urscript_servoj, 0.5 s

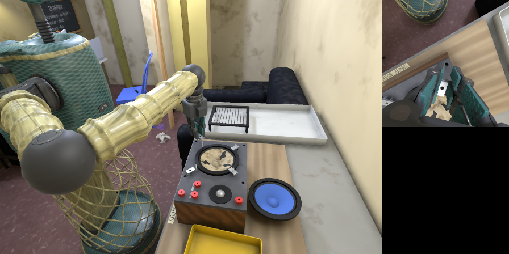R joints 98 32 86 115 -84 -87 -58, 624 1 1054, 0 0 -100, 64 77 0, 15. Torso joints 699. Base. Camera 854 -664 1551, -30 78 -56, 95 31 -8
servoj([1.7031, 0.5656, 1.4979, 2.0118, -1.4730, -1.5202, -1.0038])
rq_move(220)
set_torso([0.699])
set_base([0.000, 0.000, 0.0000])

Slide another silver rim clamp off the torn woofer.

servoj([1.6636, 0.5529, 1.4760, 2.0246, -1.5173, -1.4931, -0.9778])
rq_move(254)
